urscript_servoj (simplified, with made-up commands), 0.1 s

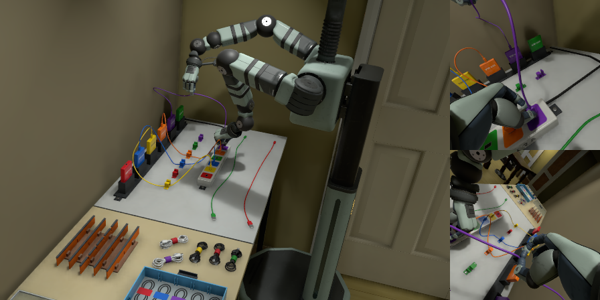R joints 115 8 37 63 -1 -56 -86, 571 -15 242, 0 0 -100, -12 99 0, 0, tips 16 34 91, 18 44 92, 5 38 53, -9 36 47. L joints 103 -8 36 115 34 51 40, 414 -29 51, 5 -43 -90, -99 -14 1, 0, tips 13 -33 104, 13 -46 106, 5 -38 54, -8 -36 47. Torso joints 770. Base. Camera -165 1643 945, 29 -84 -46, -93 -37 10
right: servoj([2.0058, 0.1405, 0.6468, 1.1049, -0.0135, -0.9690, -1.5062])
right: rq_move(255)
right: set_thumb([0.016, 0.034, 0.091])
right: set_index([0.018, 0.044, 0.092])
right: set_middle([0.005, 0.038, 0.053])
right: set_ring([-0.009, 0.036, 0.047])
left: servoj([1.8045, -0.1476, 0.6259, 2.0118, 0.5930, 0.8949, 0.6952])
left: rq_move(255)
left: set_thumb([0.013, -0.033, 0.104])
left: set_index([0.013, -0.046, 0.106])
left: set_middle([0.005, -0.038, 0.054])
left: set_ring([-0.008, -0.036, 0.047])
set_torso([0.770])
set_base([0.000, 0.000, 0.0000])

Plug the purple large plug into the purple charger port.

right: servoj([2.0036, 0.1394, 0.6470, 1.1000, -0.0136, -0.9718, -1.5061])
right: set_thumb([0.016, 0.040, 0.087])
right: set_index([0.017, 0.038, 0.088])
right: set_middle([0.005, 0.038, 0.052])
left: servoj([1.7967, -0.1505, 0.5862, 2.0004, 0.5084, 0.8999, 0.6244])
left: set_thumb([0.017, -0.059, 0.091])
left: set_index([0.020, -0.019, 0.091])
left: set_middle([0.005, -0.038, 0.053])
left: set_ring([-0.008, -0.037, 0.047])
set_base([0.000, 0.000, -0.0003])
